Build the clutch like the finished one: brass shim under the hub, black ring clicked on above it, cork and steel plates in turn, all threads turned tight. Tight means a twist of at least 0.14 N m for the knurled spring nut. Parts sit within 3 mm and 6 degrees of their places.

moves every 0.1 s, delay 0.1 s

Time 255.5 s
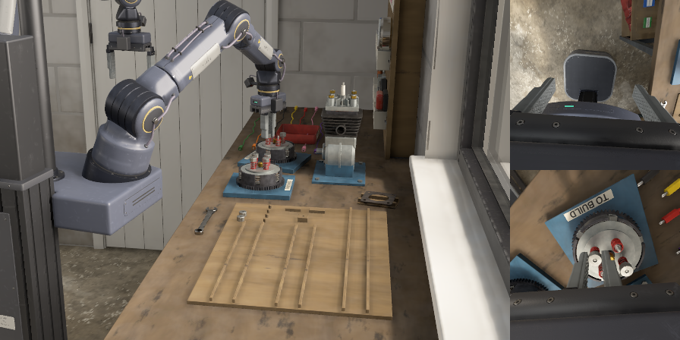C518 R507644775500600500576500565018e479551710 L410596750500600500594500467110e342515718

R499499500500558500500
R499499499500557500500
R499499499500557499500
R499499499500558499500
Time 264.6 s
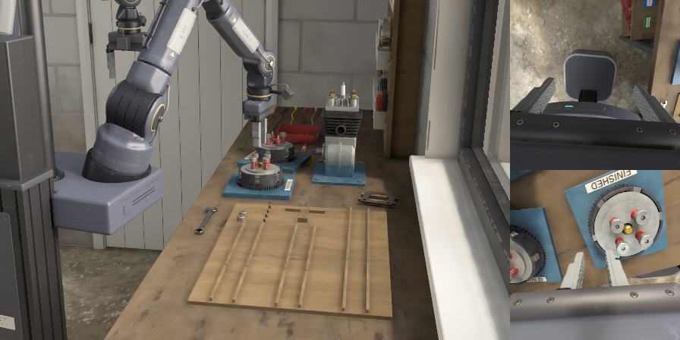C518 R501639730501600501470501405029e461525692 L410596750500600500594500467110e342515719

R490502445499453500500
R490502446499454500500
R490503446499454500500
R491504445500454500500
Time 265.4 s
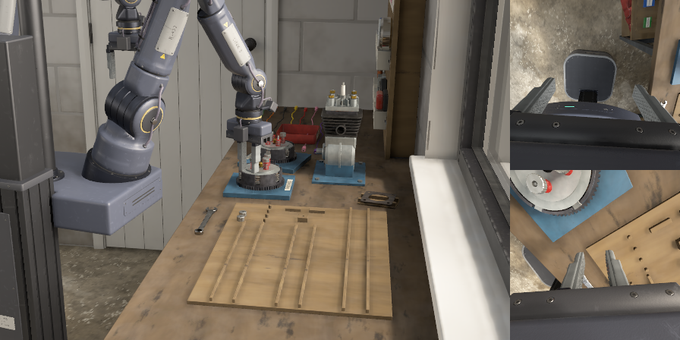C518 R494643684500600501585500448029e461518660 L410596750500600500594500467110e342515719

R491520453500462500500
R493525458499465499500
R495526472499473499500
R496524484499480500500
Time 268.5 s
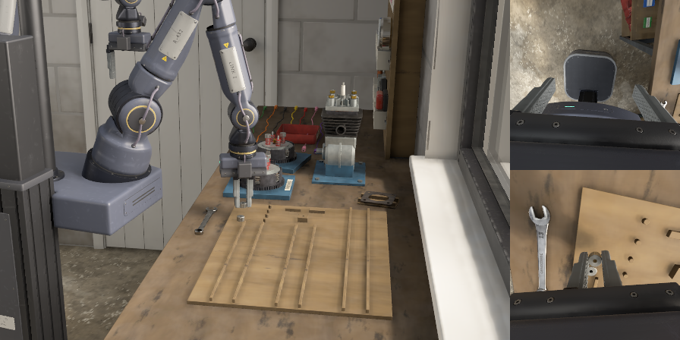C518 R491656664500600500599500516018e469522659 L410596750500600500594500467110e342515719

R509475542500478500500
R511481548500476500500
R511485550500475500500
R510489550500475500500
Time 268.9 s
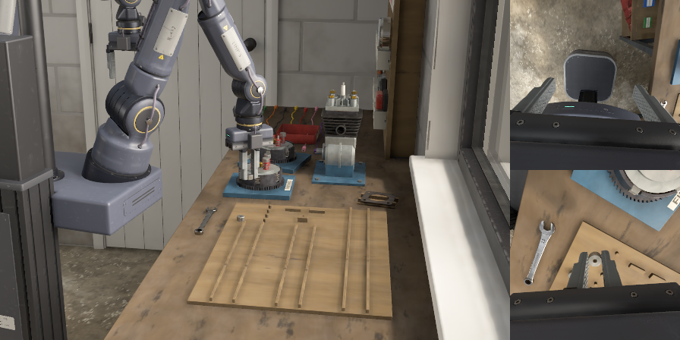C518 R495644681500600500588500547018e462518658 L410596750500600500594500467110e342515719

R511491552501474500500
R511493552501473500500
R511494551501473499500
R510495551501472499500
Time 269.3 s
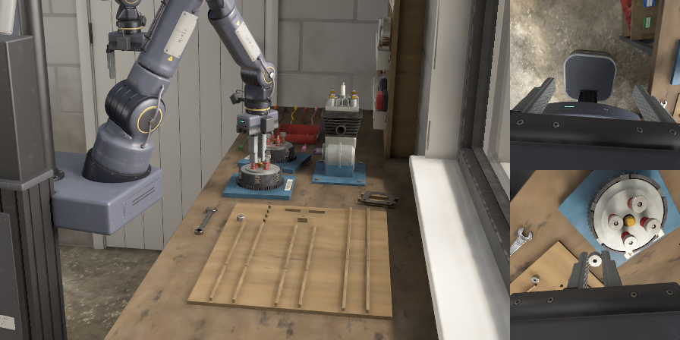C518 R500640703499600500564501576018e467521666 L410596750500600500594500467110e342515719

R511495552501472500500
R511496551500473500500e513515530
R511497551500473500500e512516531
R510497552501473499500
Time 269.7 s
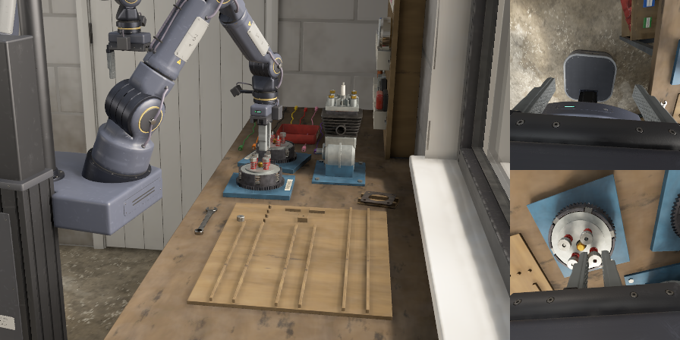C518 R505638726500600500529500596018e473527677 L410596750500600500594500467110e342515719

R511497552501474499500
R511497551500476500500
R511498551500476500500
R511500551501477500500
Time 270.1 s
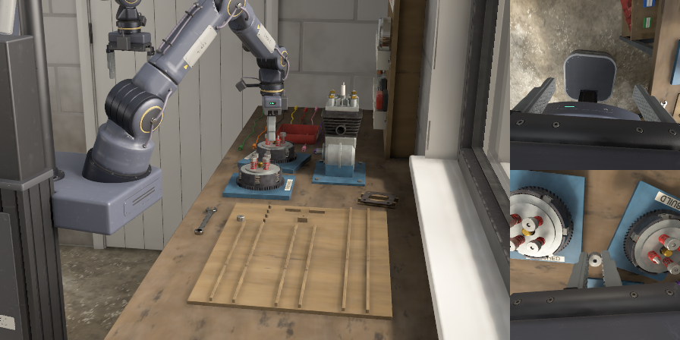C518 R510638748500600499491501600018e479535690 L410596750500600500594500467110e342515719

R511501548501480499500
R508503538501484499500
R505504525501489500500
R502503513
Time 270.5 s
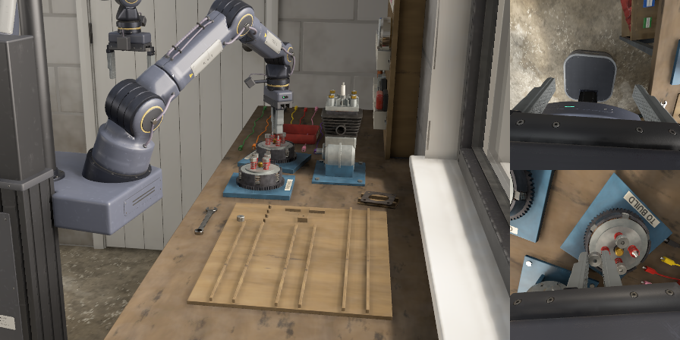C518 R514639768500600500462500592018e483548703 L411596750500600500594500467110e342515718

hold
R499499500500500499500
hold
R499499499500499500500
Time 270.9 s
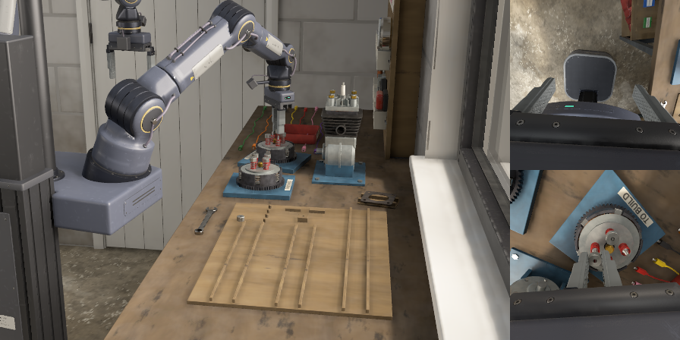C518 R515640771500600500457500590018e483551706 L410596750500600500594500467110e342515718

R499499499500495500500
R499499499500490500500
R499500500500487500500
R499500499500486500500
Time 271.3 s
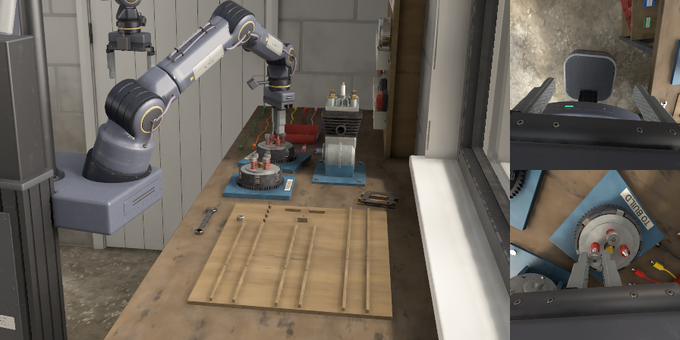C518 R515640771500600500450500587018e483551706 L410596750500600500594500467110e342515718

R499500499500486500500
R499500499500488499500
R499502499500493499500
R498503500
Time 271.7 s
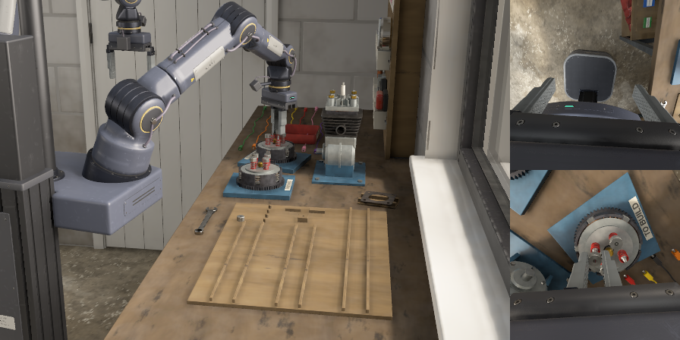C518 R515640771500600500434500575018e484552705 L410596750500600500594500467110e342515718

R499504500
R499505499
R499505499
R499506499
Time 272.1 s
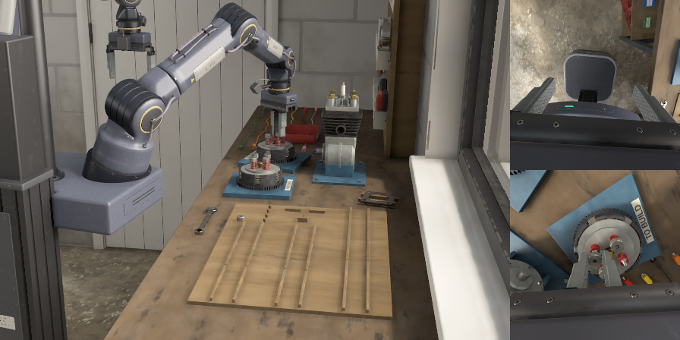C518 R515642771500600500433500574018e485553706 L410596750500600500594500467110e342515718

hold
hold
hold
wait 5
R499499499500523500500
